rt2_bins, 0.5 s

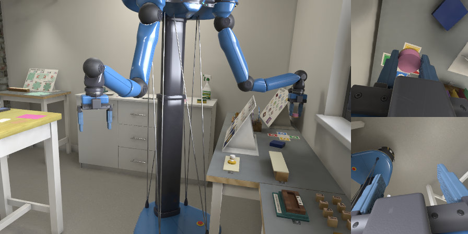R 359 -531 1038, 0 0 -100, 0 -100 0, 94. L 265 647 1002, 1 -1 -100, -52 -86 0, 38. Base. Camera 1399 -686 1318, -88 42 -22, 42 91 4

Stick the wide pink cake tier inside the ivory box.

0 128 128 128 128 128 128 0 69 169 72 127 130 128 154 128 128 128
